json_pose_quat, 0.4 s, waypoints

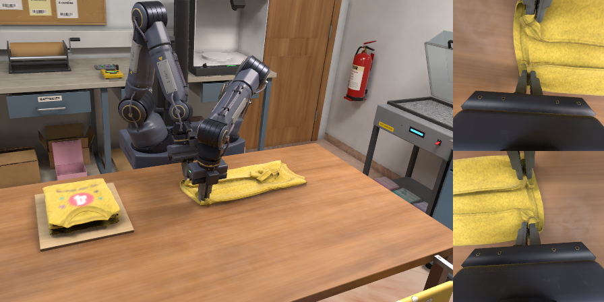R 388 -121 19, 37 1 -93, 5 -100 1, 4. L 497 -116 17, -13 -1 -99, -5 100 0, 7. Base. Camera 1470 -567 672, -80 43 -42, 44 90 7
{"right": {"position": [0.388, -0.121, 0.019], "rotation": [0.001, -0.982, -0.023, -0.190], "gripper": 0.004}, "left": {"position": [0.497, -0.116, 0.017], "rotation": [0.066, 0.023, -0.998, 0.004], "gripper": 0.007}, "base": [0.000, 0.000, 0.000]}

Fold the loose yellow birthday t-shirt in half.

{"right": {"position": [0.388, -0.118, 0.021], "rotation": [0.003, -0.982, -0.023, -0.189], "gripper": 0.006}, "left": {"position": [0.497, -0.113, 0.018], "rotation": [0.067, 0.024, -0.997, 0.002], "gripper": 0.005}}
